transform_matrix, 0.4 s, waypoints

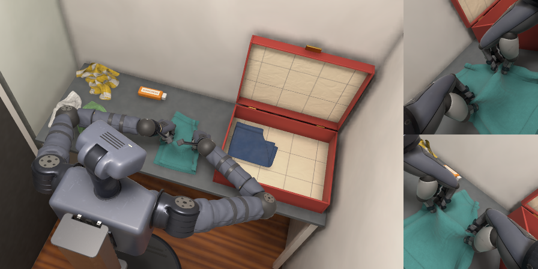R 513 -137 42, 0 18 -98, 97 26 5, 3, tips 15 36 125, 20 55 127, 3 54 126, -13 48 122, -28 49 109. L 514 -25 40, 0 -9 -100, -95 31 -3, 1, tips 17 -31 123, 21 -48 125, 3 -46 124, -13 -47 121, -28 -49 109. Base. Camera -348 -343 1484, 54 11 -83, 30 -95 7
right matrix: -0.261 0.965 0.002 0.513 0.949 0.256 0.183 -0.137 0.176 0.050 -0.983 0.042; gripper: 0.003; thumb: 0.015 0.036 0.125; index: 0.020 0.055 0.127; middle: 0.003 0.054 0.126; ring: -0.013 0.048 0.122; little: -0.028 0.049 0.109
left matrix: -0.315 -0.949 -0.001 0.514 -0.945 0.314 -0.092 -0.025 0.087 -0.028 -0.996 0.040; gripper: 0.001; thumb: 0.017 -0.031 0.123; index: 0.021 -0.048 0.125; middle: 0.003 -0.046 0.124; ring: -0.013 -0.047 0.121; little: -0.028 -0.049 0.109
base: 0.000 0.000 0.000

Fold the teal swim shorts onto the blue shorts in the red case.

right matrix: -0.254 0.967 0.002 0.514 0.952 0.250 0.177 -0.140 0.170 0.047 -0.984 0.086; gripper: 0.000; thumb: 0.020 0.071 0.109; index: 0.019 0.032 0.117; middle: 0.004 0.044 0.121; little: -0.028 0.050 0.109
left matrix: -0.316 -0.949 -0.002 0.514 -0.945 0.315 -0.089 -0.024 0.085 -0.026 -0.996 0.085; gripper: 0.000; thumb: 0.019 -0.062 0.111; index: 0.018 -0.029 0.116; middle: 0.005 -0.038 0.120; ring: -0.013 -0.047 0.122; little: -0.028 -0.050 0.109
